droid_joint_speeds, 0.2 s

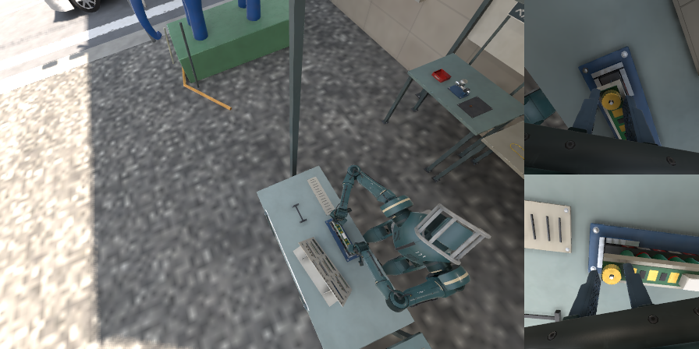R joints 62 78 -72 127 79 -85 28, 341 -316 100, 0 0 -100, -35 94 0, 32. L joints 96 -2 -107 97 95 -72 -28, 341 -85 101, 0 0 -100, 82 -58 0, 32. Torso joints 395. Base. Camera 813 -80 1743, -7 -45 -89, -92 37 -12

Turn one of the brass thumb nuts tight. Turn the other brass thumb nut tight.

[0.02, 0.01, 0.01, 0.00, 0.03, -0.02, -2.07, 0.71, 0.09, -0.01, -0.05, 0.01, 0.08, 0.07, 2.05, 0.71, -0.006, 0.000, 0.000, 0.00]
